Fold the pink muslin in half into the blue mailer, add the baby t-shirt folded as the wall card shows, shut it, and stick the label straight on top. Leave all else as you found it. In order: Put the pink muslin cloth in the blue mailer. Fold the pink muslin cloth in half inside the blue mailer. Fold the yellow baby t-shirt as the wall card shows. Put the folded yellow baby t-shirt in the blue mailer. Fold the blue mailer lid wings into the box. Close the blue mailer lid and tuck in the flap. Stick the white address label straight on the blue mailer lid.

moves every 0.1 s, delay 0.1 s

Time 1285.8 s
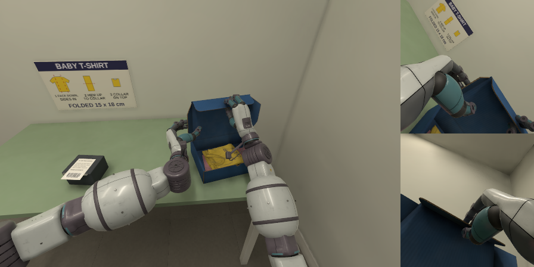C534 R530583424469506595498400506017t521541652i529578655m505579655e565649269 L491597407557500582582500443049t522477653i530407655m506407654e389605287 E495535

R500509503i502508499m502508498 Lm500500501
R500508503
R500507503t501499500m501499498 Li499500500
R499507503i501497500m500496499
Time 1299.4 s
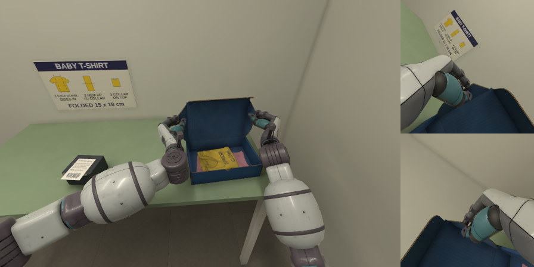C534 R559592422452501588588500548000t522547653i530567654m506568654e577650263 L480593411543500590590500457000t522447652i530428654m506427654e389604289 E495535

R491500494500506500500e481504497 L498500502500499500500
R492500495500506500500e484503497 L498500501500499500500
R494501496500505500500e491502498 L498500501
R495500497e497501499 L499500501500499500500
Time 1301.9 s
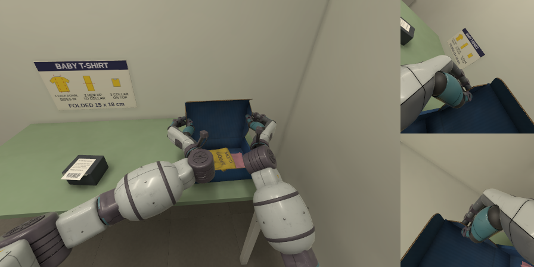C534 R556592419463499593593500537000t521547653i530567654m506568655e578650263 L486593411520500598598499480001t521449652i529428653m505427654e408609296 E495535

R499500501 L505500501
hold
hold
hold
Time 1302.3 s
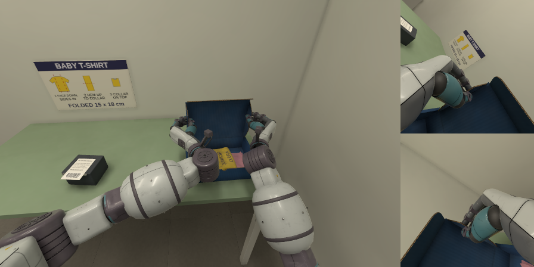C534 R556592419464499593593500536001t521546653i530567654m506568655e578650263 L487593411518500598598499482001t521449652i529428654m505427654e410609297 E495535

hold
R498501499 L502502499
R499503497 L502503497
R499504495 L502505495
R499505493 L502506494
R499506492 L502507492
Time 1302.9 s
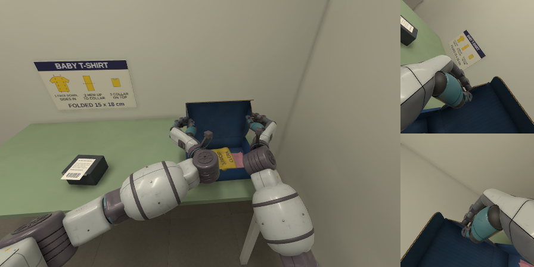C534 R556593418464499593593500536001t521546653i530567654m506568655e578651262 L487593410518500598598499482001t521449652i529428653m505427654e410610296 E495535

R499507491e504502489 L502508490
R499507490e505502489 L503508490
R500507490 L503508490t499494498i500504499m501502499
R500507490 L503509490
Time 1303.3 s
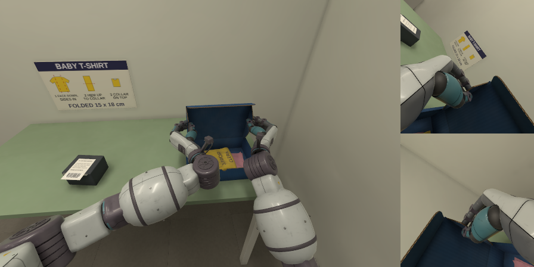C534 R556595414464499593593500536001t521546653i530567654m506568655e579652257 L488596406518499598598499482001t521449652i529428653m505427654e409612295 E495535

R500507491 L502509491
R499508491 L502509491e497502497
R499508491 L502509491
R499507492t502508497m500497498 L502509492
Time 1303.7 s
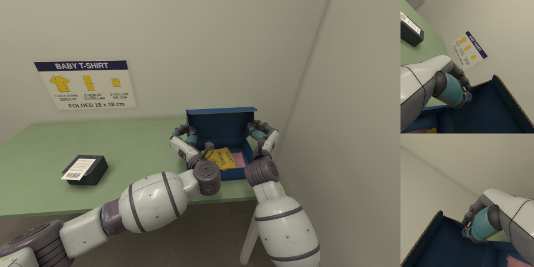C534 R557598410464499593593500536001t520546653i530567654m506568655e579654253 L488598402518499598598499482002t521448652i530427654m506426654e408614293 E495535

R500507493 L502508493
R499506494 L502507494
R499504496 L501506496
hold
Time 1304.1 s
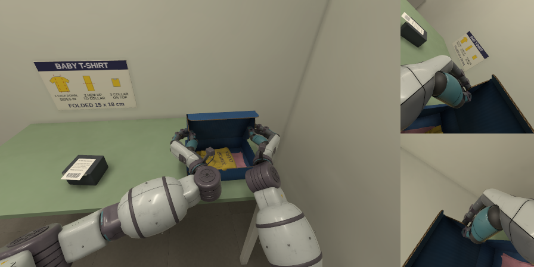C534 R557600406464499593593500536001t521546653i530568655m505567654e578655248 L489601398518500598598499482002t520448652i530427654m506426654e407615291 E495535

R499501500
hold
Lt501495499
R499501500 L501503500
R499502499 L502504499
R499503497 L502504498
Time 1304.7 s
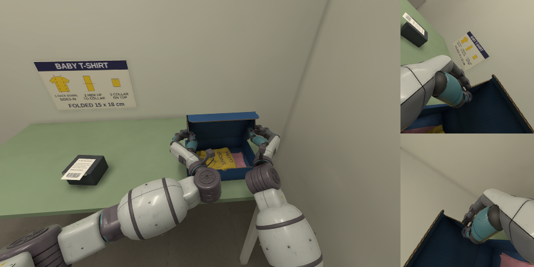C534 R557601406464499593593500536001t521546652i530567655m505567654e578655248 L489602398518500598598499482001t521448652i530427654m506426654e407615291 E495535

R499504496e504500496 L502505497
R499505496 L501506496e501506495
R499505496 L501506496e502508493
R499505496 L502506496e502509493
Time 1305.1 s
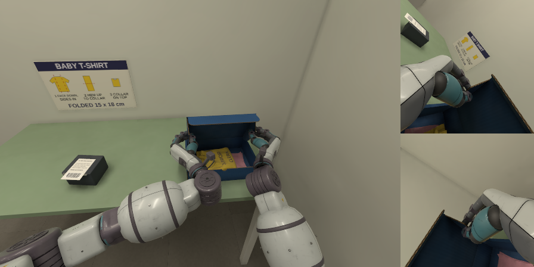C534 R557602404464499593593500536001t521546652i530567655m505567654e579655246 L489603396518500598598499482001t521448652i530427654m506426654e407617290 E495535

R499504496 L502506497e502508494
R499505496 L501506497e502508494
R499505496 L501505497e502507494
R499505496 L501506496
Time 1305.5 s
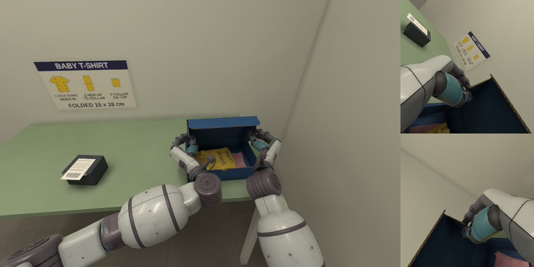C534 R557604402464499593593500536001t521546652i530568655m505567654e579656243 L489605395518500598598499482001t521448652i530427654m506427654e408621286 E495535

R499505496 L501506496
R499505496 L501506497
R499505496 L501506497
R499505496 L501506497
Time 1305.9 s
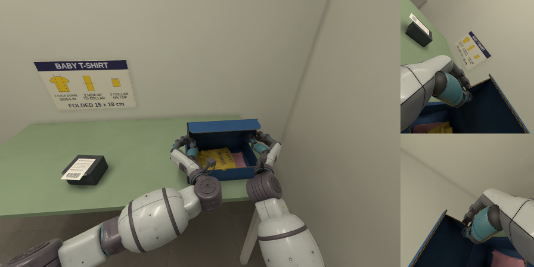C534 R558606400464499593593500536001t521546652i530568655m505567654e579657241 L489607393518500598598499482001t521448652i530427654m506427654e409622285 E495535

R499506496 L501506497
R499506497 L501506496
R499506497 L501506496
R499506497 L501506497
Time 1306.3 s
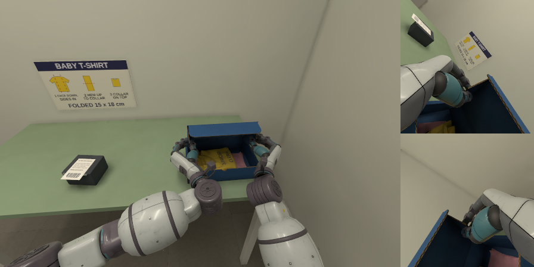C534 R558608399464499593593500536001t521546652i530568655m505567654e578657238 L489608392518500598598499482001t521448652i530427654m506427654e408623284 E495535

R499506497 L501507497
R499506497 L501507497
R499506497 L501507497
R499506497e504500496 L501506497
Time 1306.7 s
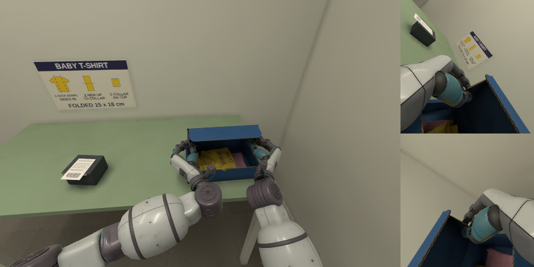C534 R558610398464499593593500536001t521546652i530568655m505567654e577657237 L489610391518500598598499482001t521448652i530427654m506427654e408624283 E495535

R499506497e504500496 L501507497e499499500
R499506497 L501507497
R499505498 L501506497
R499505498e508499497 L501506497
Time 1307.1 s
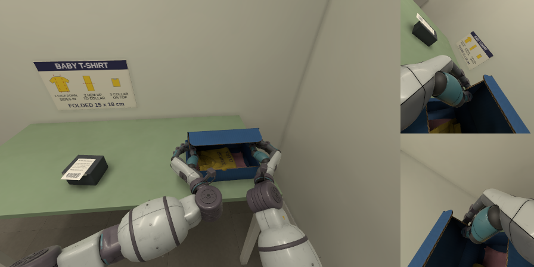C534 R558612396464499593593500536001t521546652i530568655m505567654e578658234 L489613389518500598598499482001t521448652i530427654m506427654e408624282 E495535

R499506498e511498498 L501507498
R500506498 L501507498
R499505498 L501506498
Rt502508498i499492497m501499500
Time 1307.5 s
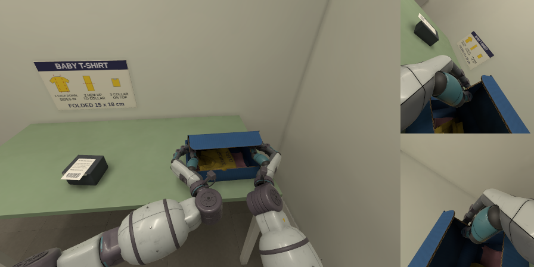C534 R558614395464499593593500536001t521546652i530568655m505567654e580658233 L490615388518499598598499482001t521448652i530427654m506427654e408625281 E495535

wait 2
Rt501506499i499494498
Rt500502500i500498500m499500500
Rt500499500i501500500
Ri501500500m500501500
Rt500499499i500501499
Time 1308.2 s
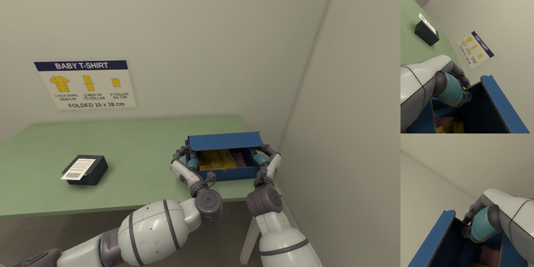C534 R558614395464499593593500536003t521546653i530569655m505567654e580658233 L490615388518500598598499482001t521448652i530427654m506427654e408625281 E495535

Rm500502500
Rt500496500i499503500m500504500
Rt500493501i500509500m500509500
Rt500490500i499512499m500511500
